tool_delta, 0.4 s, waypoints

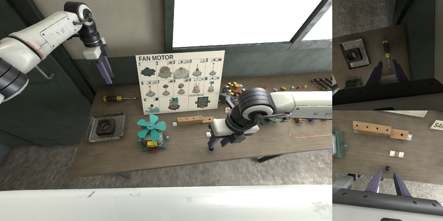R 209 477 177, 0 100 0, 100 0 9, 44. L -284 387 483, 0 100 0, -7 0 100, 38. Base. Head -1 54. Camera 1352, 0 81 59, 100 0 0

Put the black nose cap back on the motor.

R505501561500500500493 L500500500500500500500 B500500500
